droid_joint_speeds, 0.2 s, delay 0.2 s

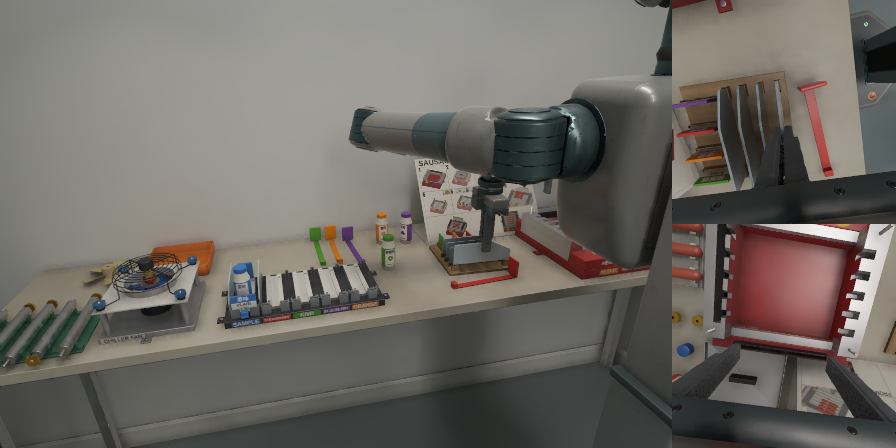R joints 96 50 -103 103 -88 81 -127, 604 -301 168, 0 0 -100, 0 100 0, 128. L joints 89 25 -109 125 -103 74 8, 441 71 78, 0 0 -100, -100 7 0, 3. Torso joints 789. Base. Camera -518 654 601, 91 -14 -38, -18 -98 -6

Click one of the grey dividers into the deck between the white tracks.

[-0.01, -0.01, 0.00, 0.00, -0.01, -0.01, 0.00, 0.00, 0.22, 0.59, 0.04, 0.25, 0.19, 0.08, -0.90, 1.00, 0.005, 0.000, 0.000, 0.00]
